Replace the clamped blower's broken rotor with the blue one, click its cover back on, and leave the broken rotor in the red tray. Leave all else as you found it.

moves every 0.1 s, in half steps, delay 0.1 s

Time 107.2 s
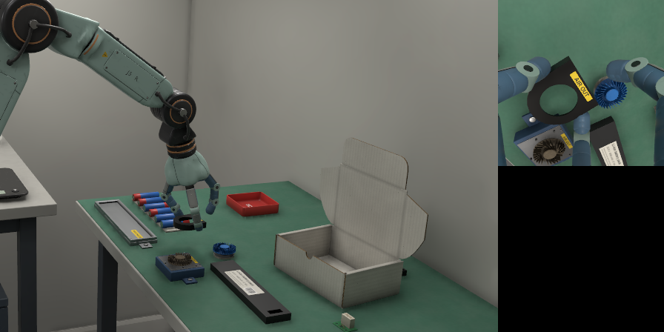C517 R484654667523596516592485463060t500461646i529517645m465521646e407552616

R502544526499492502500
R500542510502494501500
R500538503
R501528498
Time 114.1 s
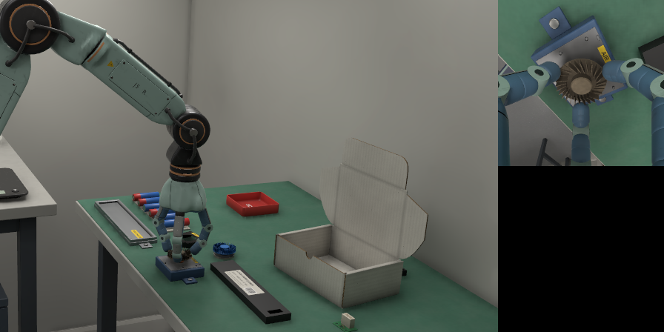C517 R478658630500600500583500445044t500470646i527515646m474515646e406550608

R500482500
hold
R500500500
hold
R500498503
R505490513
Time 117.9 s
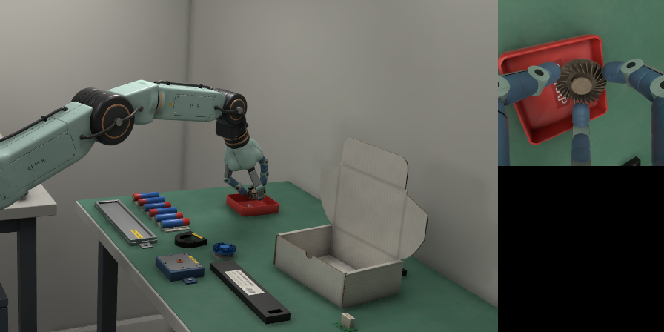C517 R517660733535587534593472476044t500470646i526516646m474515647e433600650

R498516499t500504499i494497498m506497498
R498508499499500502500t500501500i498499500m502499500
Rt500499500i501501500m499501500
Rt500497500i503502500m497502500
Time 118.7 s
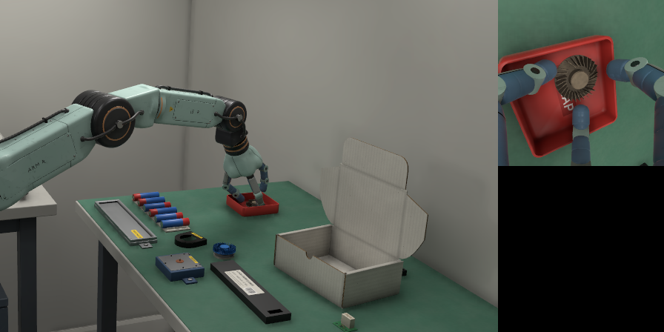C517 R517663732534588534593473476053t500466647i530518647m470517647e434601650

hold
hold
R500482500
R500462497t500498500i502500500m498501500
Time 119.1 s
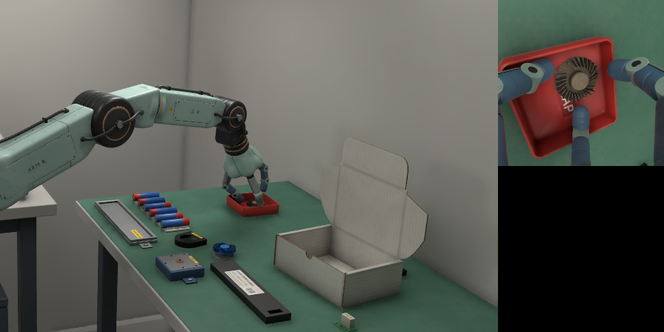C517 R517663732534588534593473476054t500465647i530518647m469518647e434601650

R497448483499502502500
R494448464497506505500
R487464435493508510500
R483484413491510513500
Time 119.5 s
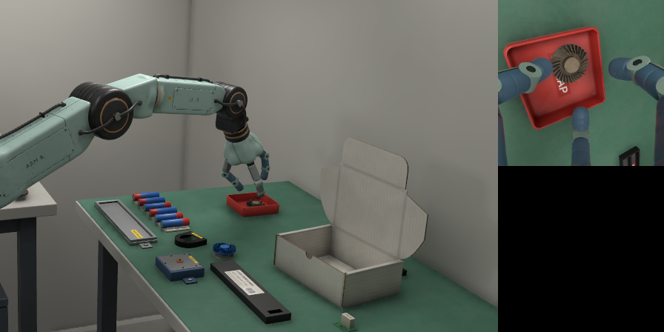C517 R516654729534589532593474475057t500463647i532518647m468518647e432595648

R480494403491514516500
R479498397489516516500
R479500397487516518500
R481500399486516520500
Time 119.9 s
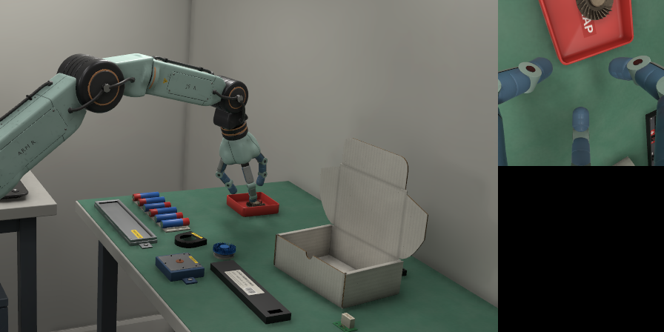C517 R511652705526594522593483466058t500463647i532518647m468519647e428577636

R481500399486516520500
R479500400486518520500
R481498401486518520500
R481500401487516518500
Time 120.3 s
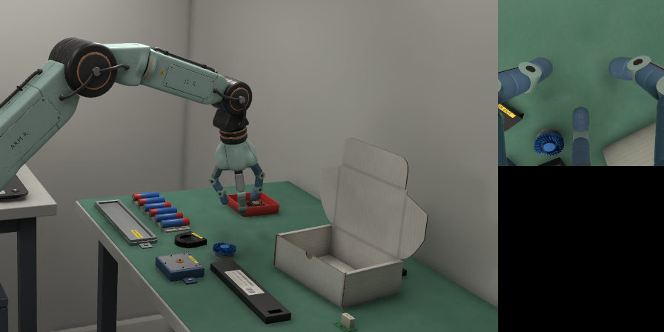C517 R506652683514598511589492456058t500463647i532518647m468519647e427570628

R484502408490512515500
R485504416491510513500
R487510428492508511500
R488516440494508508500
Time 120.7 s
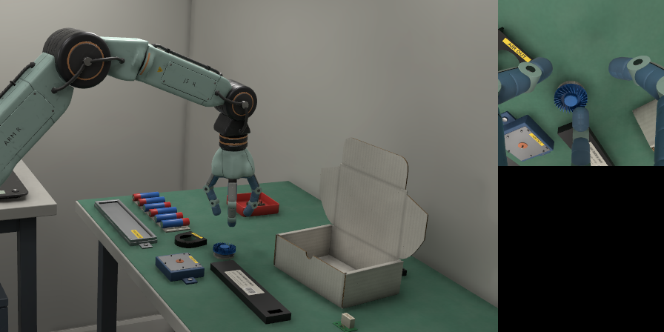C517 R502653663504600504585498448058t500463647i532518647m468519647e426565622

R492518453495506507500
R492516465
R497510481498502503500
hold
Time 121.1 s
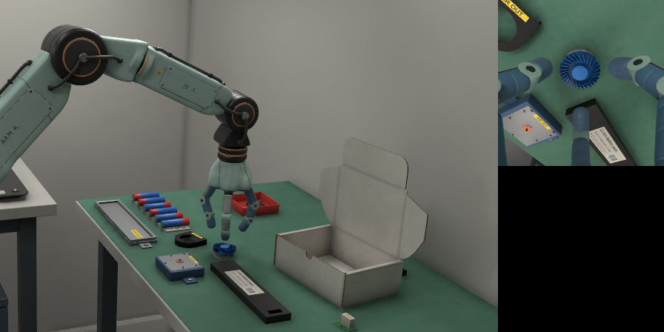C517 R500656654501600501584500445058t500463647i532518647m468519647e425564620

R500502500
hold
R500502500
R498514499498500499500
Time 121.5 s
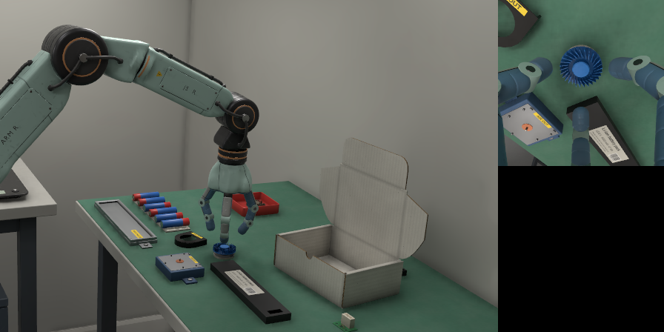C517 R500656653500600501583501445058t500463647i532518647m468519647e426564620

R498530499
R498534499
R500530500
R498524499
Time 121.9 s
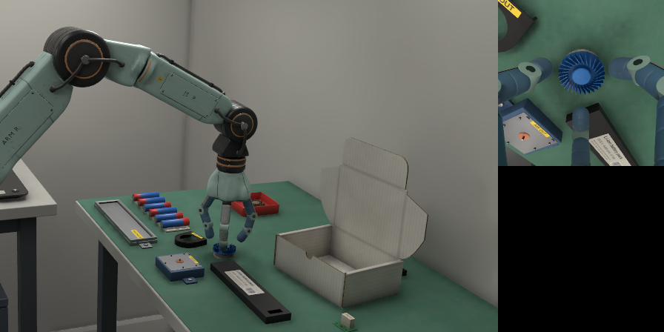C517 R500662653500600500583500445058t500463647i532518647m468519647e427566620

R497518500
R500510500
hold
hold
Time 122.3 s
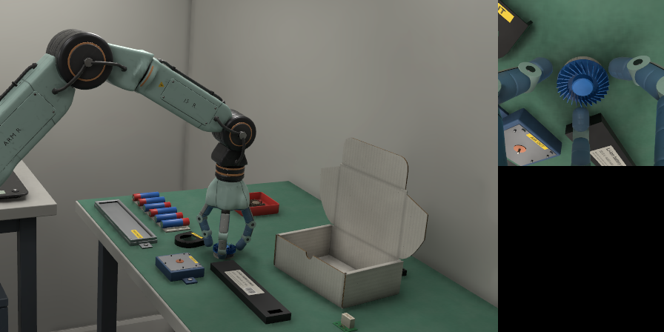C517 R500665653500600500583500445058t500463647i532518647m468519647e428566621

Rt500505500i496498500m505497500
hold
Rt500505500i496498500m505497500
Rt500505500i496498500m505497500
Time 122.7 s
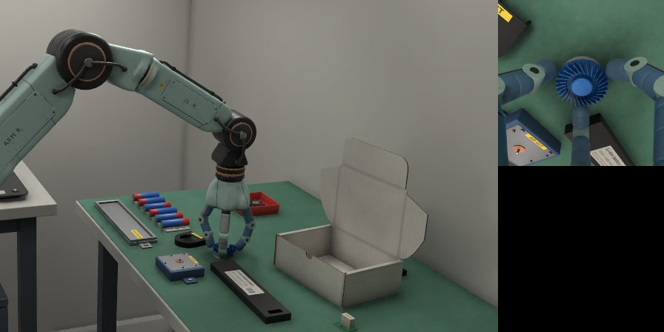C517 R500665653500600500583500445049t500467647i529516647m472516647e428566621

Rt500505500i496498500m505497500
Rt500505500i496498500m505497500
Rt500502499i496498499m504498498
Rt500505498i492495497m508495496
R500500500
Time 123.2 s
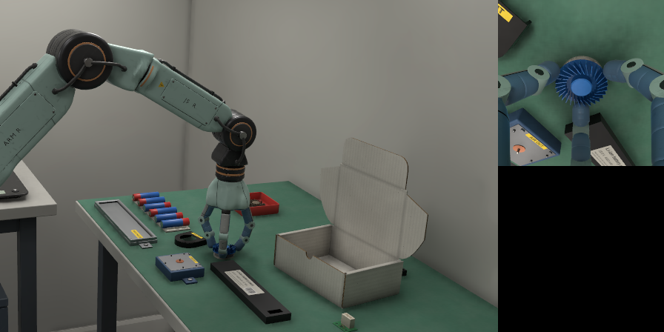C517 R500665653500600500583500445045t500470647i527516647m474515647e427566621

R500494500i493496497
R500488500t500506498m507497498
R500480500
R500474500
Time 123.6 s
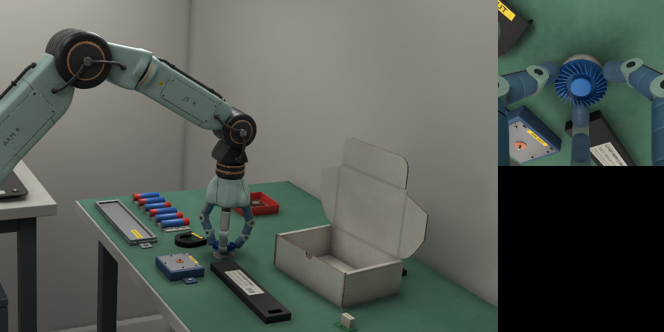C517 R500663653500600500583500445044t500470647i527515646m475515646e427566620

R499470502
R500472500
R500482500
hold
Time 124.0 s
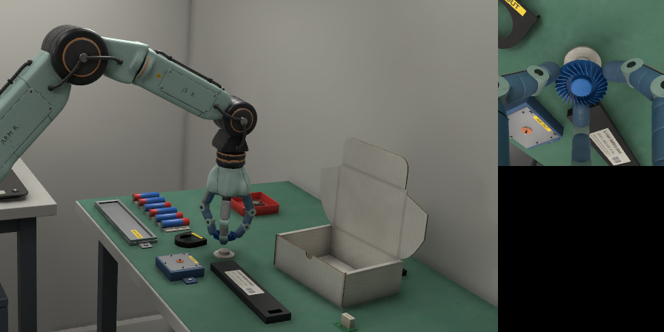C517 R500657653500600500583500445044t500470646i527515646m475515647e425564620

hold
hold
R489500488
R477498474
R466496464
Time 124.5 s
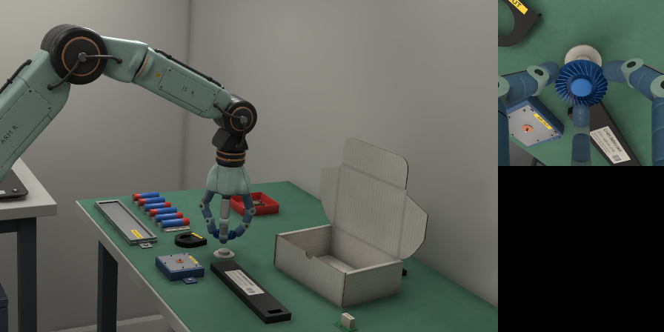C517 R498657652500600500583500445044t500470646i527515646m475515647e423562618

R459496457
R453496448
R448496442m506495498
R448498445
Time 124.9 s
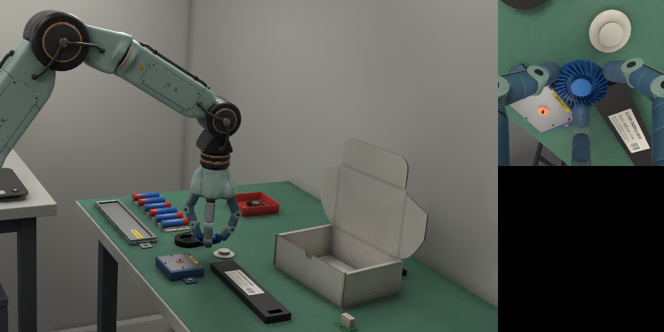C517 R489657642500600500583500445044t500470646i527515646m475515647e414555613

R454500451
R464506460
R471512468
R482516480
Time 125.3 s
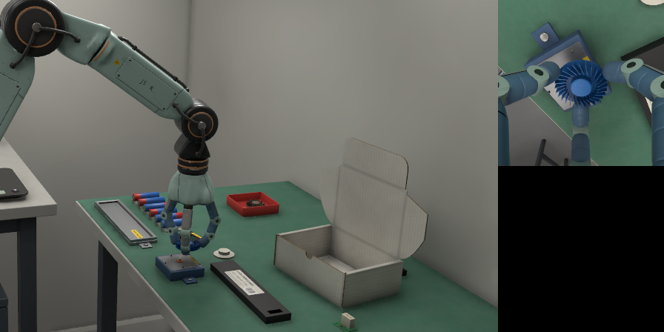C517 R481657633500600500583500445044t500470646i527515646m474514647e408551610

R492520490
R498514496
hold
R500500500500498500500
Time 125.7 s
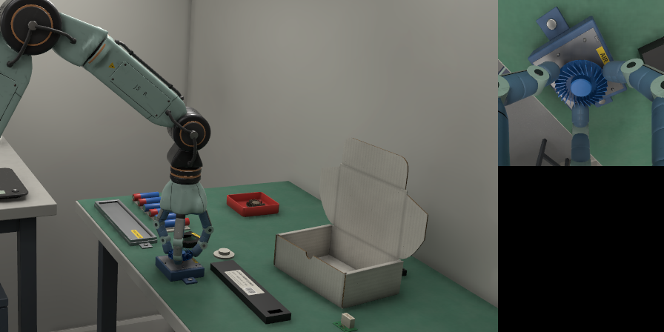C517 R478661630500600500583500445044t500470646i527515646m474514647e408551609

hold
hold
R500502503500502500500
R500506503m507497498
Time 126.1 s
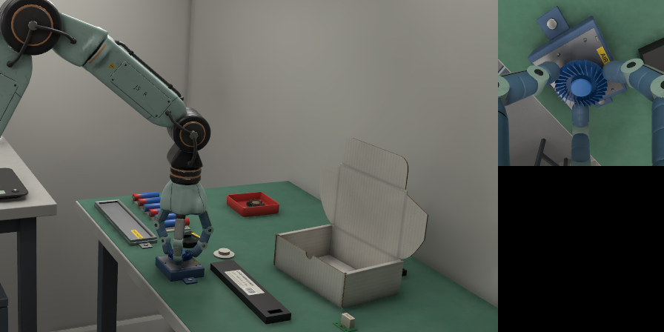C517 R478661630500600500584500445044t500470646i527515646m474514647e408551609

R500506500
R500506500
R500504500
R500504500t500504499i495497499m505497499
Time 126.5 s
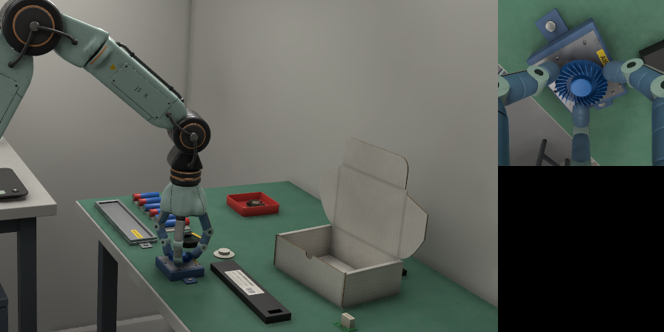C517 R478662630500600500583500445044t500470646i527515646m474515647e409551609

Rt500501500i498499500m502499500
Rt500499500i501501500m499501500
Rt500497500i503502500m497502500
Rt500495500i505503500m496503500
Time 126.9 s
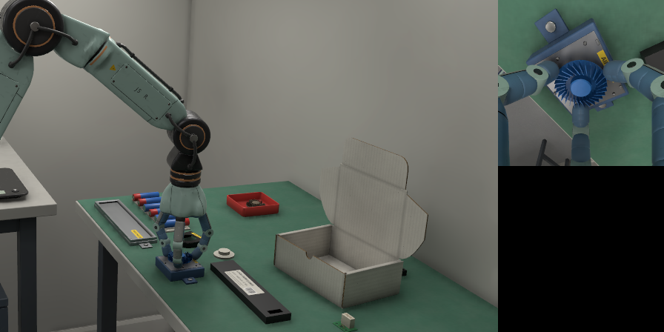C517 R478662630500600500583500445047t500468647i528516646m473516647e409551609

Rt500494500i505503500m494504500
Rt500496500i503501500m494504500
Rm494503500
hold
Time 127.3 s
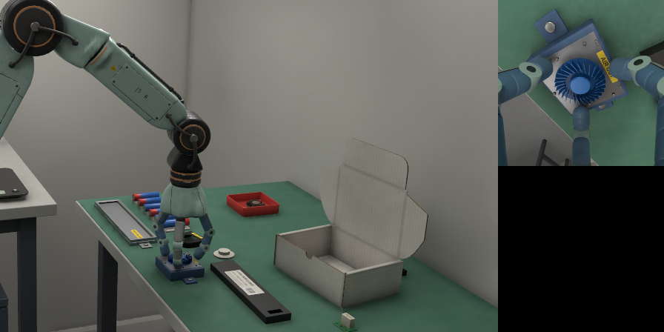C517 R478662630500600500583500445058t500463647i532518646m468519647e409551609

hold
hold
R499482502t500490500i509505500m490506499
R499466504m489507499
R503458519502498497500m493504500
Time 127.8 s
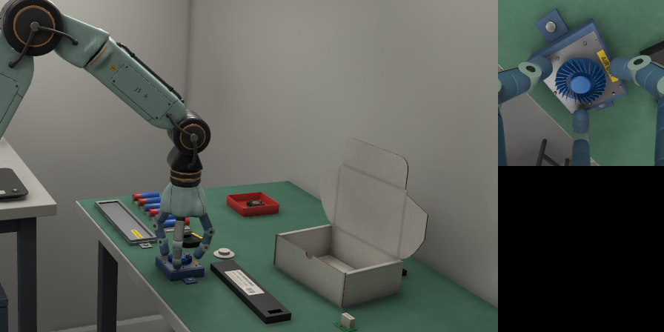C517 R478660630500600500583500445068t500459647i535520647m462522646e407550609

R506462541506494492500m499500500
R507476563509490487500i501501500m502499501
R510490580511486484500m502499500
R511498588514482480500
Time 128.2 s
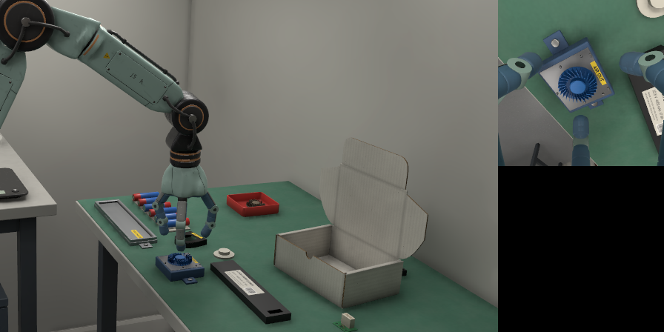C517 R480653641507600505586496449078t500453647i541523646m458524647e404549610

R510502590515482479500
R509502582515484481500
R509504575514486483500
R510510563510488485500
